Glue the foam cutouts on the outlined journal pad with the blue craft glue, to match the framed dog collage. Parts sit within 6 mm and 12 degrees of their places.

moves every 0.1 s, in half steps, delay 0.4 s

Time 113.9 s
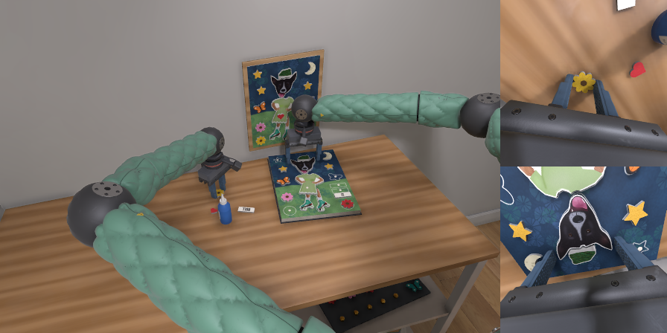C539 R533703508500600500400500491098e645627449 L457708474500600500441500419036e426609357

R518466503 L510462494500498500500e510494513
R551454513 L536442482500494500500e510474505
R585458523 L564440467500488500500
R610470528 L587454458500486500500
R613482531 L598478453498484501500
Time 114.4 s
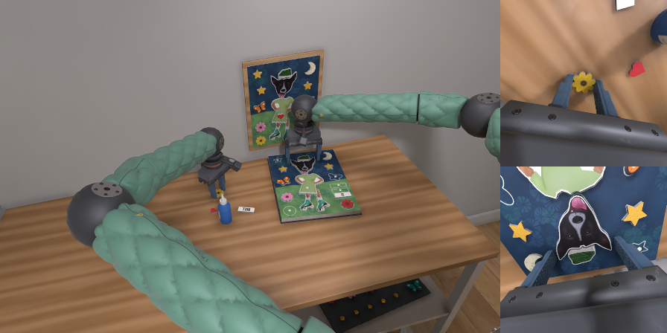C539 R533703507500600500400500491098e645627449 L457707474500600500441500419036e426609357

R613486533 L603494450498484501500e517490520
R612488532 L603498450500484500500e521484522
R610488528 L600498449499486498500e522486524
R613486531 L605498446499486498500
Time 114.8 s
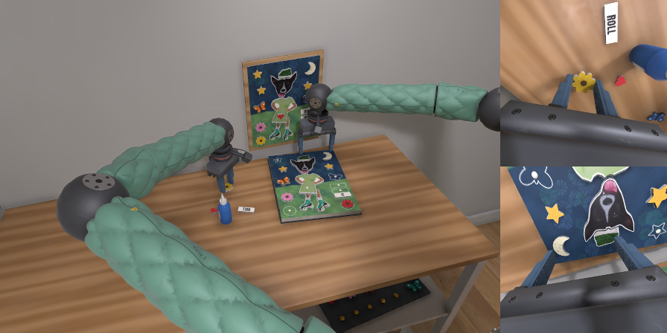C539 R548695511500600500400500491098e658623448 L468696468500600501447501415036e426601354

R612486532e554500488 L603494450500486500500
R608488529 L599498450500484500500
R597488527 L590502456499486498500
R582492522 L576506462499490498500e528500534
